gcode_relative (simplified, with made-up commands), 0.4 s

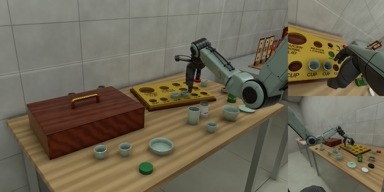R 662 -240 102, 2 -3 -100, 62 -78 4, 73, tips 20 9 149, 31 101 150, 8 101 150, -13 48 78. Base. Camera -39 771 555, 66 -64 -40, -69 -72 3

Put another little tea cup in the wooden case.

G91 G1 X-80.9 Y15.4 Z35.4 A0.0 B0.0 C0.0 S72.5
M100 (ring) 0.0 -0.4 1.0
